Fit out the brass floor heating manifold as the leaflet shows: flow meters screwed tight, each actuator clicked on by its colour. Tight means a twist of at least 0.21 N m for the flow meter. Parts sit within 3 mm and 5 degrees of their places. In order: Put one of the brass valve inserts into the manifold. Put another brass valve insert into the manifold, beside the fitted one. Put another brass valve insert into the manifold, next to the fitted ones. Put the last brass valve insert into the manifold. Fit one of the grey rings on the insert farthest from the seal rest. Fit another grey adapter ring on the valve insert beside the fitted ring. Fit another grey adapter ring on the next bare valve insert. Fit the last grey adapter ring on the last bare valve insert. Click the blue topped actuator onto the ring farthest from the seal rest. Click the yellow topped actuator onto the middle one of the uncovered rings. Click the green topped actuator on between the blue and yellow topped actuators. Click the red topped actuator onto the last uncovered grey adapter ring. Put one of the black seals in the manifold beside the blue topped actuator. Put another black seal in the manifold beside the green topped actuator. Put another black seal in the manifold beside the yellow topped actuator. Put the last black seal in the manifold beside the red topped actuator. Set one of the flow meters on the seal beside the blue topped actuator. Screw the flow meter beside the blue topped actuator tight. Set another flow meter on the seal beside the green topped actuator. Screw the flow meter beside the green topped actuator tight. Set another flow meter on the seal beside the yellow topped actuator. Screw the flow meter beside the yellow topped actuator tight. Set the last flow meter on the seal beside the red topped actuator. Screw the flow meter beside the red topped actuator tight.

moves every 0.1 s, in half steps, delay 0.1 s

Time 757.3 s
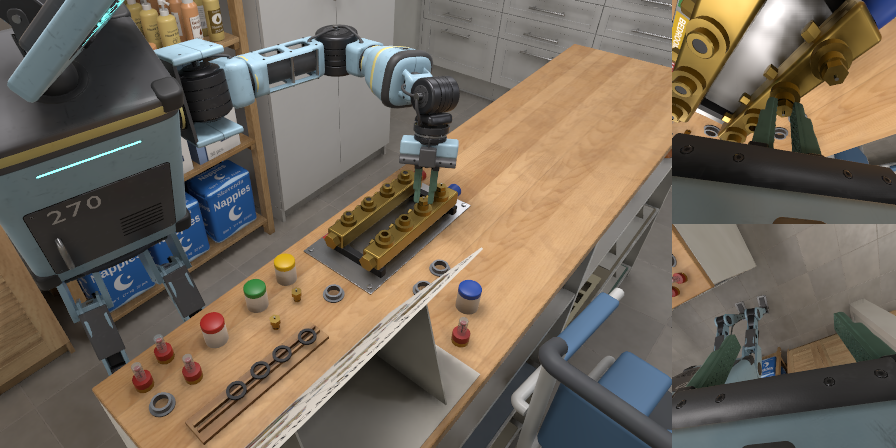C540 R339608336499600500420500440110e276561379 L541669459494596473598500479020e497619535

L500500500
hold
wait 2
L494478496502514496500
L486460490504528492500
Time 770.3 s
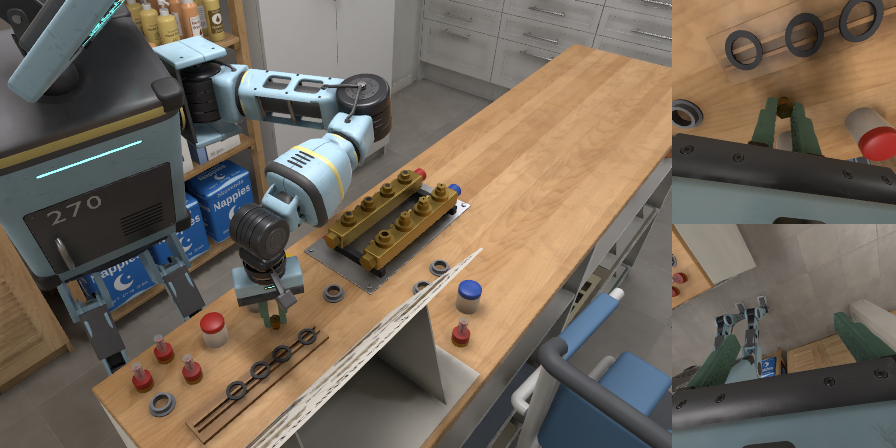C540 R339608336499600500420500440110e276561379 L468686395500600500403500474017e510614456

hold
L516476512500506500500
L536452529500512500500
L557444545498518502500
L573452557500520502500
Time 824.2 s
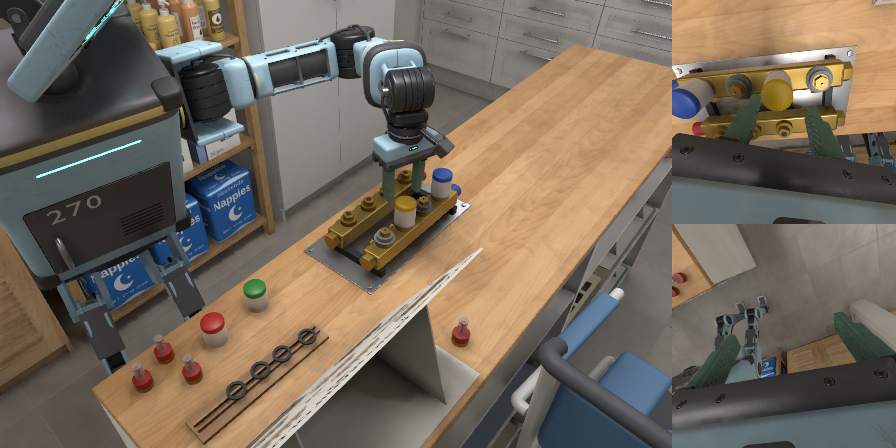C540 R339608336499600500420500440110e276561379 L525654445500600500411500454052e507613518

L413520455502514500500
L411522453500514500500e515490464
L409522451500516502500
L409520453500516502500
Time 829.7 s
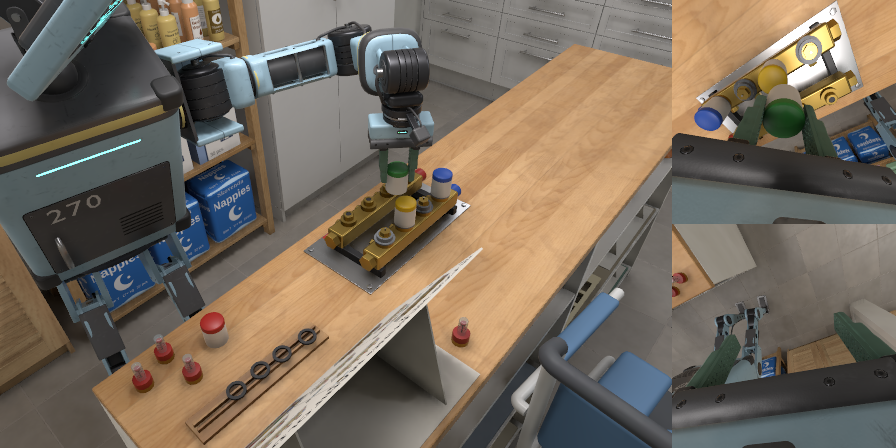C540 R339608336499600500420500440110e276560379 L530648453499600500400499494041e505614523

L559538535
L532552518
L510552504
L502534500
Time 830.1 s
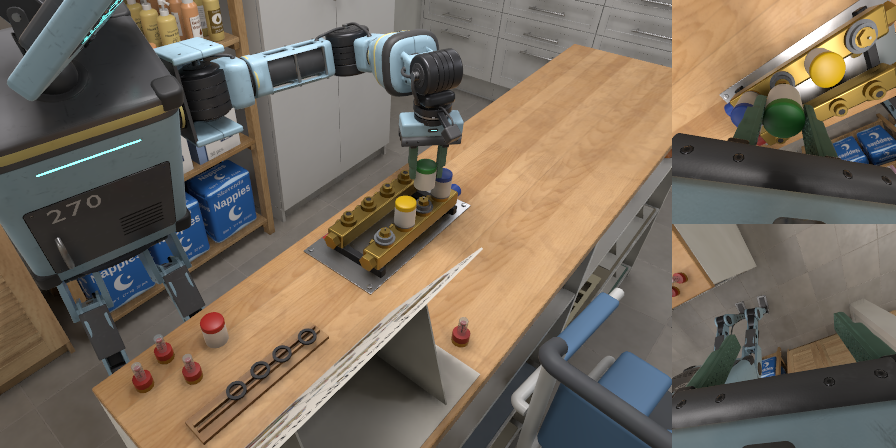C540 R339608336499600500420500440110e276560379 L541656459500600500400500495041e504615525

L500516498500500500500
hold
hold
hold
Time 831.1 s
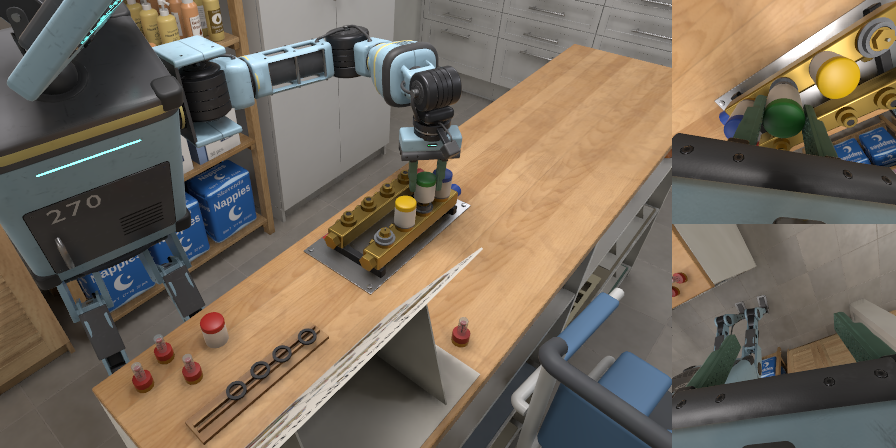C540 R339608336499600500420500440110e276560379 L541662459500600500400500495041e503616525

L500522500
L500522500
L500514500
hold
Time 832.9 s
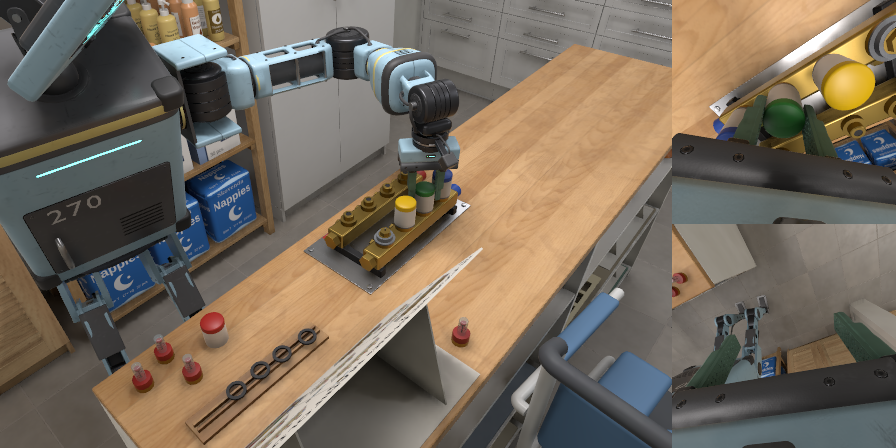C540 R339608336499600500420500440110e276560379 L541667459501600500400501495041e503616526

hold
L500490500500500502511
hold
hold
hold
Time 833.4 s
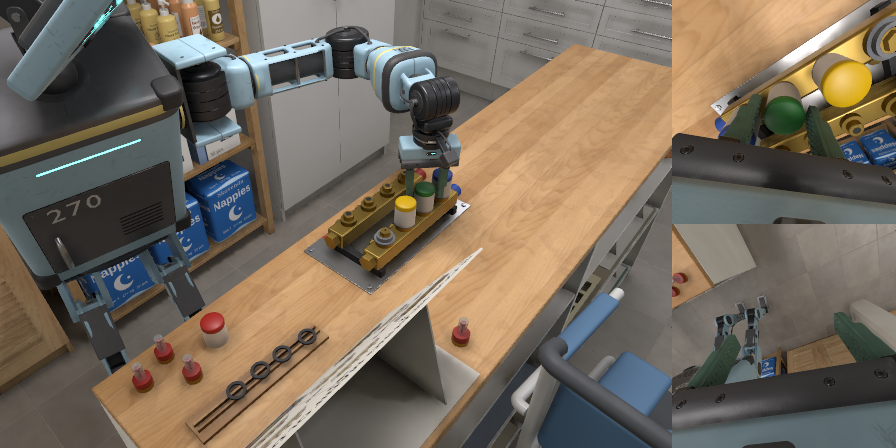C540 R339608336499600500420500440110e276560379 L541665459500600499400500495052e503616526

hold
hold
hold
L500466500500508500500
L498434498500514500500
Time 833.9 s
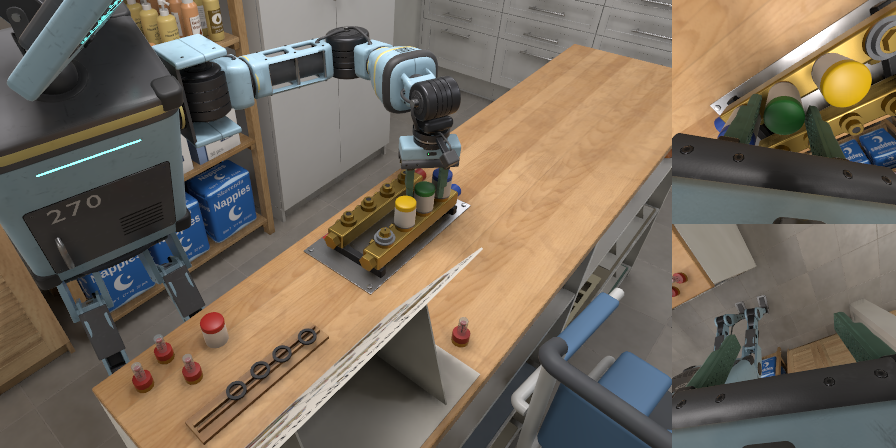C540 R339608336499600500420500440110e276560379 L541665459500600500400500496052e503616525

L486428490500516500500
L468444480502516500500
L443470461502518500500
L423492445500522500500
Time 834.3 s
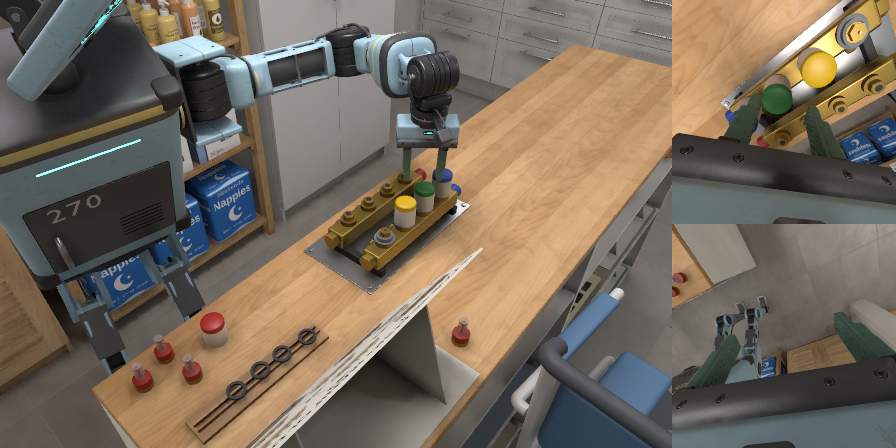C540 R339608336499600500420500440110e276560379 L536651456500600500400500508052e505614522

L413506439500524500500
L411512439500522500500
L409516437500522502500e519492462
L409518437500524502500e519490452
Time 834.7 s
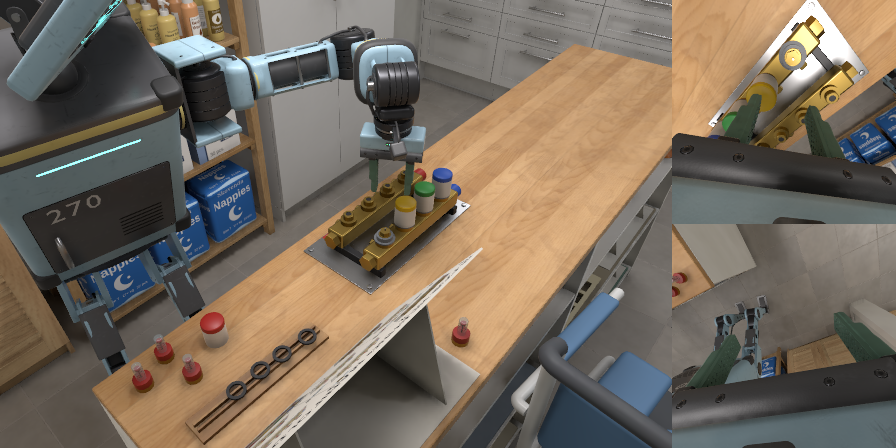C540 R339608336499600500420500440110e276560379 L517653442501600500403501525052e508614515

L411516437500524500500e521494442
L411516439500522502500e519492434
L411516439500522502500
L411514437498524500500
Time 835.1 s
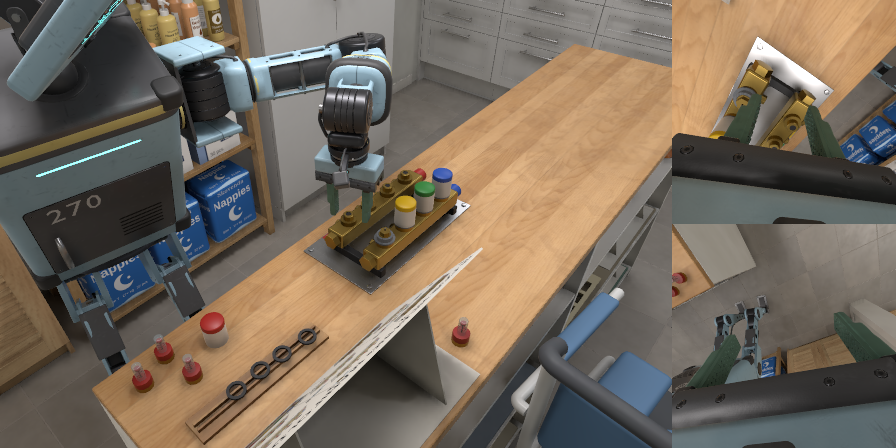C540 R339608336499600500420500440110e276560379 L498656429500600500409500541052e512612501

L411518439500524500500
L411514439500522502500
L409516437500522502500e502494398
L411516437498524500500e494492394
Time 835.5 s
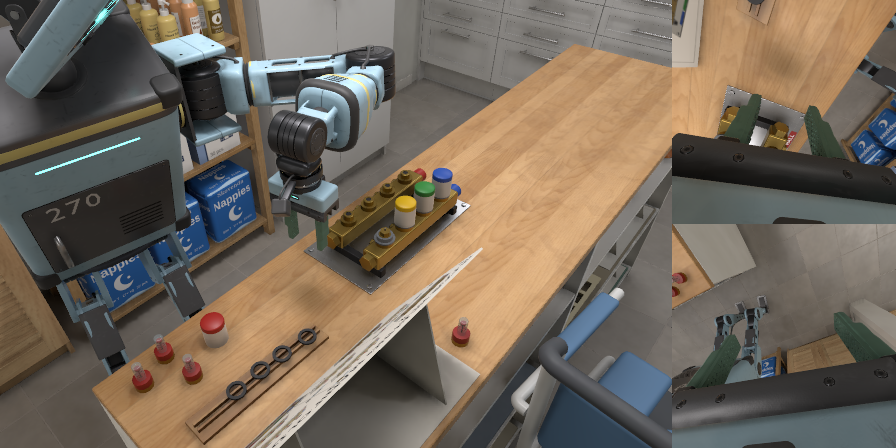C540 R339608336499600500420500440110e276560379 L478660415500600501418500557052e514612479

L411514439498524500500e486498394
L411514439500522500500e478502392
L411516437500522500500e468502389
L413520439500524502500e462506397
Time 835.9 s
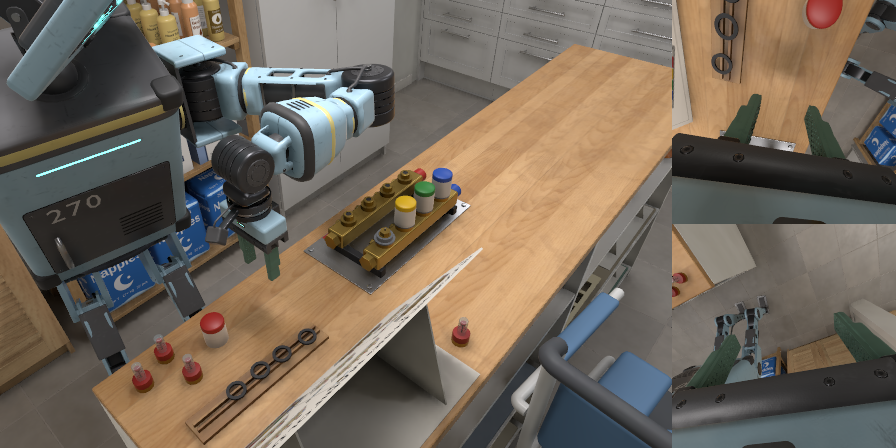C540 R339608336499600500420500440110e276560379 L459663401501600500429500570052e509611455

L419526443500522502500
L431534451498520500500
L456540471498516500500
L482540488498512500500
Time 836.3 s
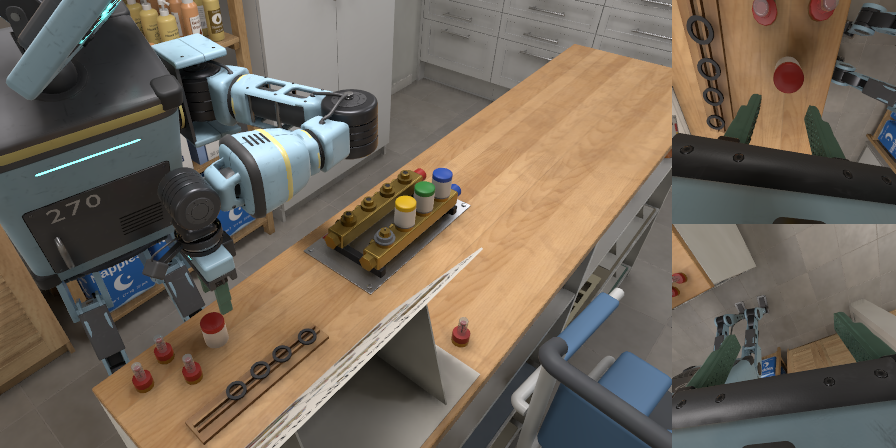C540 R339608336499600500420500440110e276560379 L442670390500600500442500581052e501615438

L496528498
L500512500
L500504500
hold
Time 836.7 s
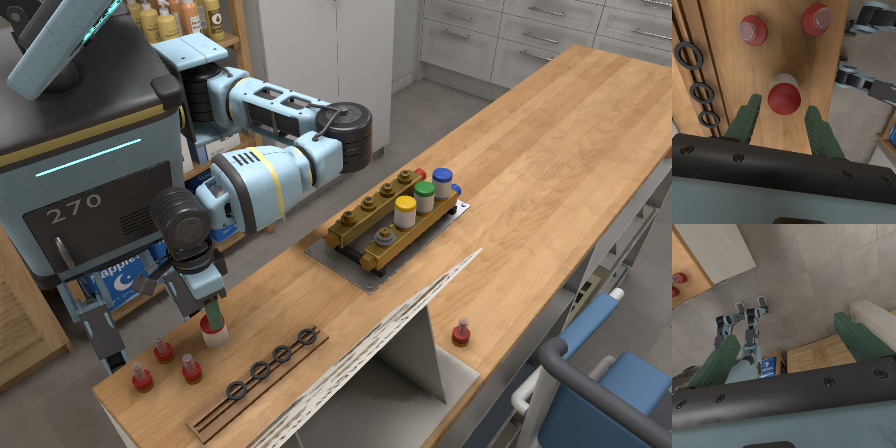C540 R339608336499600500420500440110e276560379 L442674389500600500444500583052e501617438

hold
hold
L500526500
L500552502
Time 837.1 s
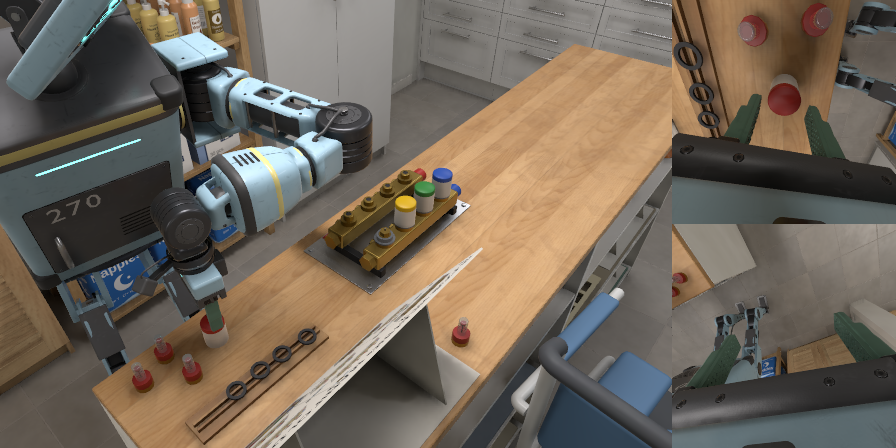C540 R339608336499600500420500440110e276560379 L441676389500600500444500583052e501619438

L502554502
L502538500500502500500
L500520500
L498506500500500500500
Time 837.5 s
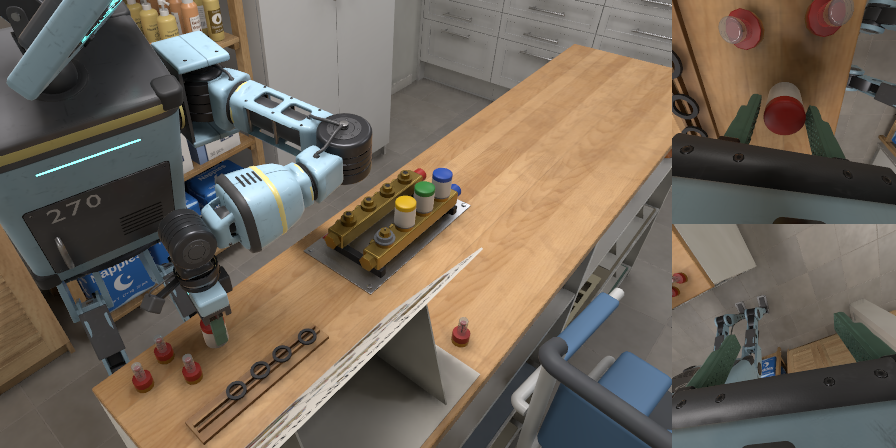C540 R339608336499600500420500440110e276560379 L441685389500600500445500583052e500624438

hold
L500500500500500500460
L500500500500500500460
L500500500500500500460
L500500500500500500460
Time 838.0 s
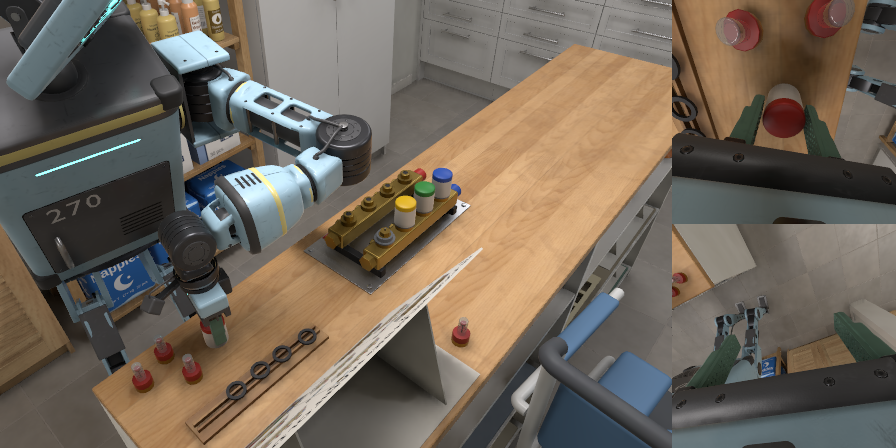C540 R339608336499600500420500440110e276560379 L441685389500600500445500583041e500624438

L500500500500500500490
L500500500500500500490
L500500500500500500490
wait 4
L520482510
L540464523
L561456535
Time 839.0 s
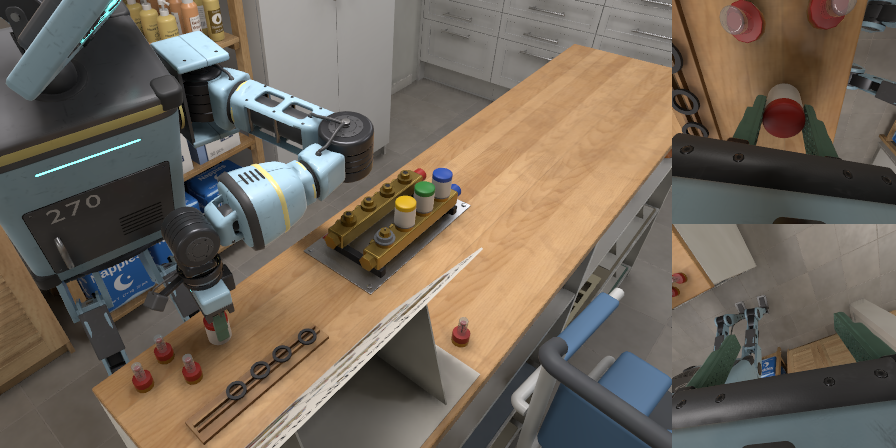C540 R339608336499600500420500440110e276560379 L446681392500600500445500583041e503621442

L575460545e541470579
L581462549e539472589
L581464549e533478593
L583466547e525482592
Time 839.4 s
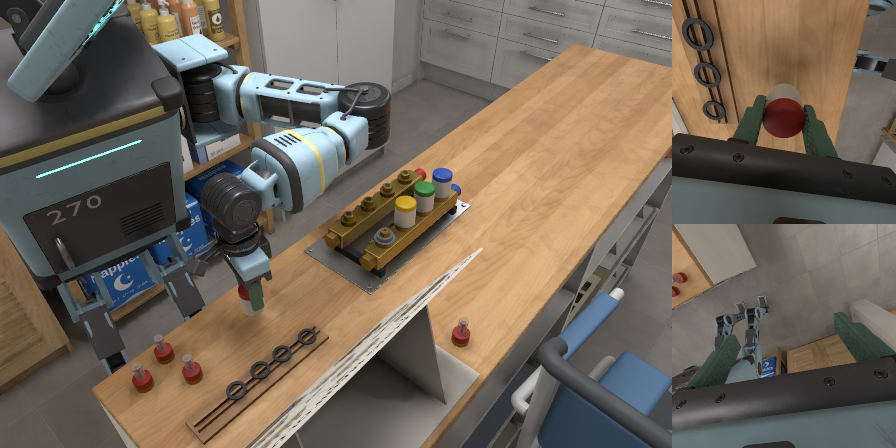C540 R339608336499600500420500440110e276561379 L465672403500600499445501583041e511616461

L583470547e519486592
L575472545
L567474539500502500500
L563478537
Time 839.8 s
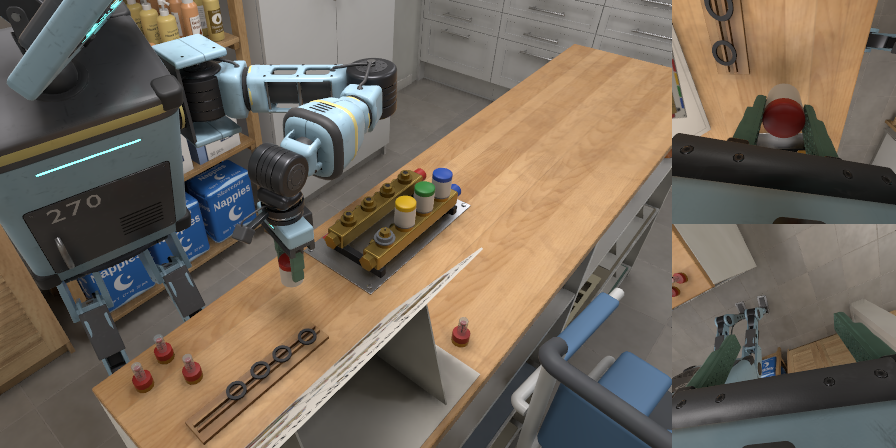C540 R339608336499600500420500440110e276560379 L479667412500600500445500584041e514614480

L567476539
L573474543
L581474547
L585476549
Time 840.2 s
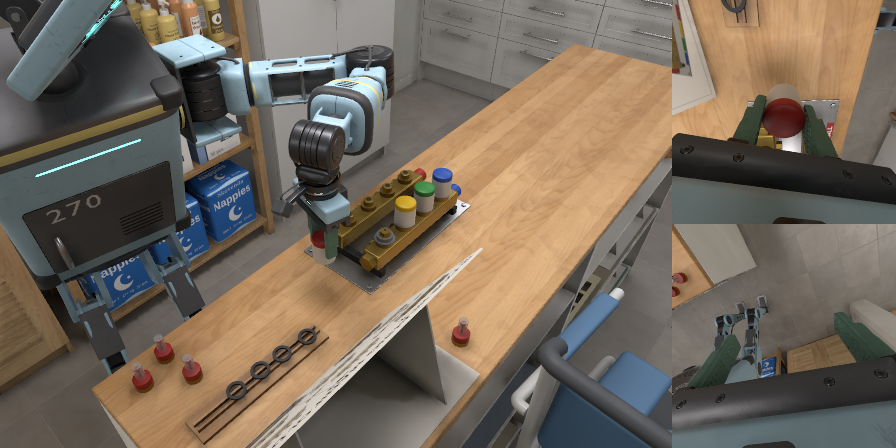C540 R339608336499600500420500440110e276560379 L495662421500600500445500584041e514613495

L585476549
L585480551
L581486549
L563500537
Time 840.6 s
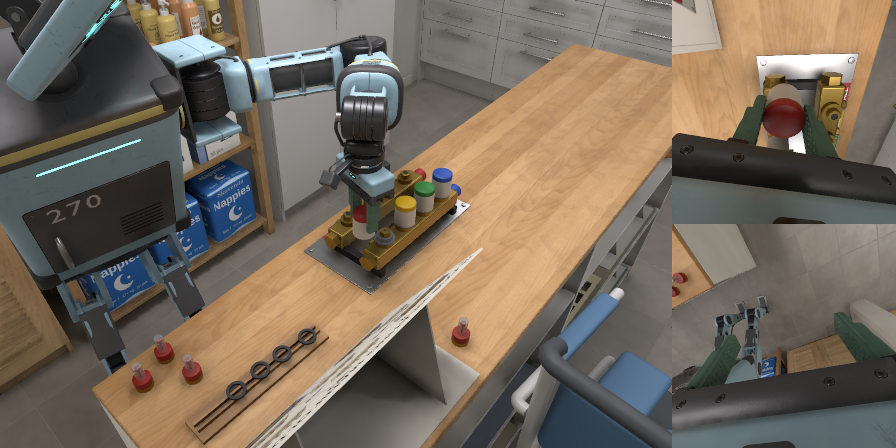C540 R339608336499600500420500440110e276560379 L513657432500600500445500584041e511614508

L542510523
L522510512502502500500
L510506506
L502502502500500500500
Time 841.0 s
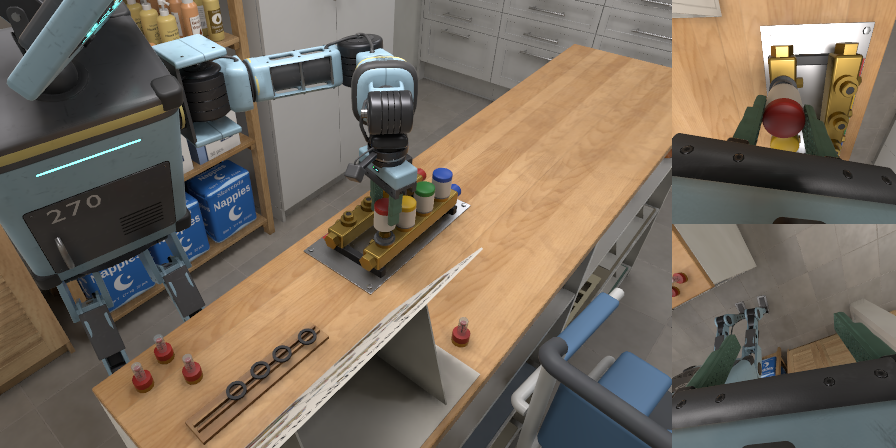C540 R339608336499600500420500440110e276560379 L519659435500600500446500584041e510615511

hold
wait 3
L500502498
L500506498e500494502
L500518498
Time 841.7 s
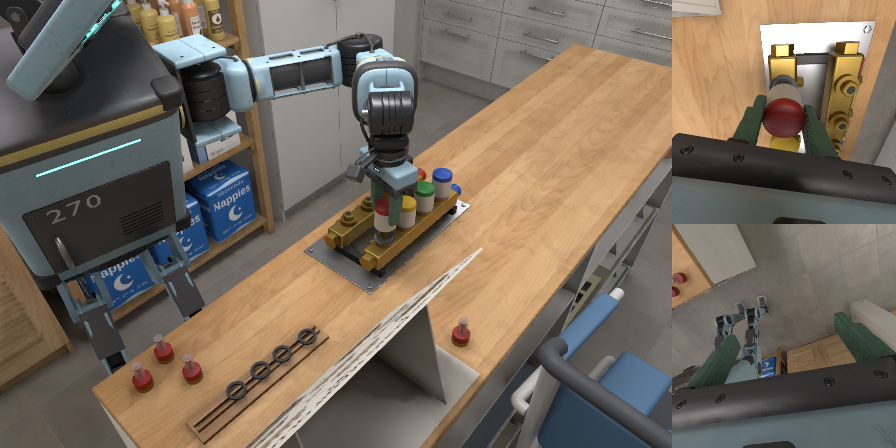C540 R339608336499600500420500440110e276560379 L519659435500600500446500584041e510614511

L500524500
L498524500
L500516500
L500512500
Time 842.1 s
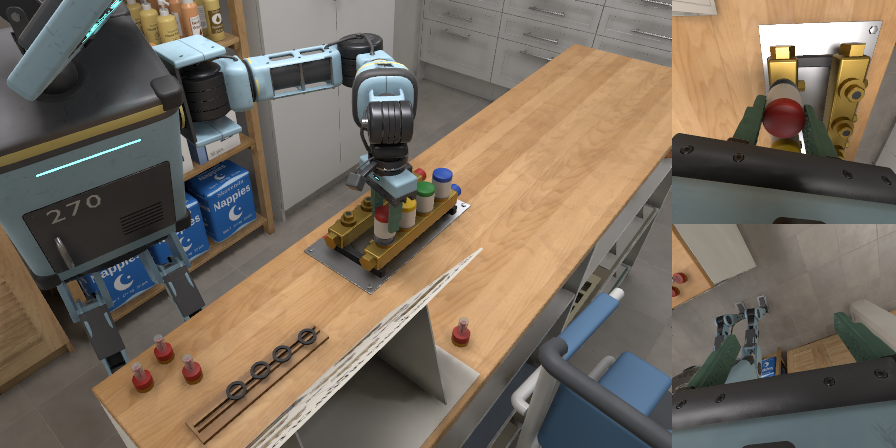C540 R339608336499600500420500440110e276560379 L519664435500600500446500584041e510615511

L500510500
L500506500
hold
hold
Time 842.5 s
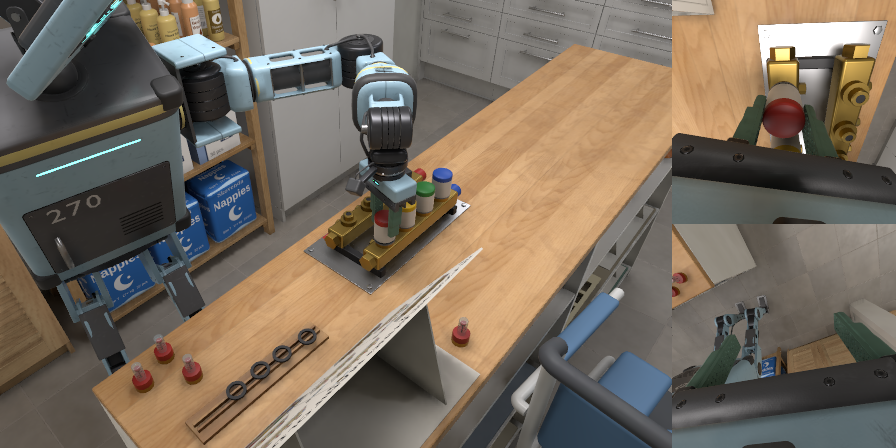C540 R339608336499600500420500440110e276560379 L519666435500600500446500584041e510615511

L500506500
L500514500
L500518500
L500522500
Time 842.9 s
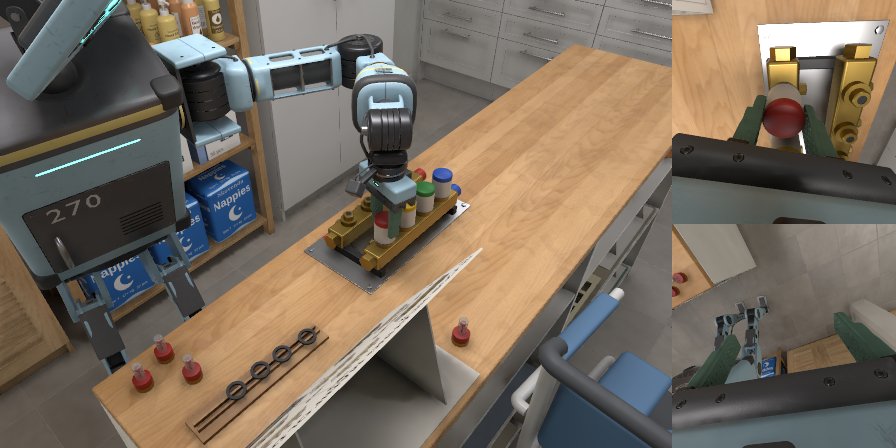C540 R338608337499600500420500440110e276560379 L519667435501600500446500584041e510616511

L500524500
hold
L500512500
L500502500
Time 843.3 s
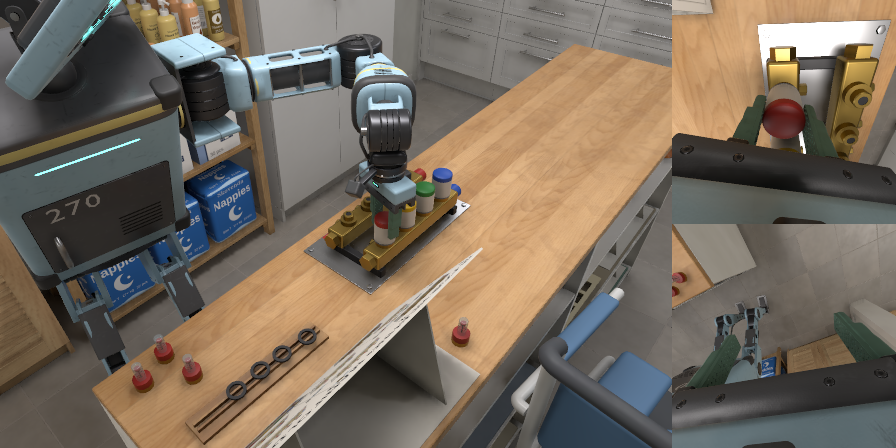C540 R338608336499600500420500440110e276560379 L519667435500600500446500584042e510616511

L500494500
L500490500
L500488500
hold
hold
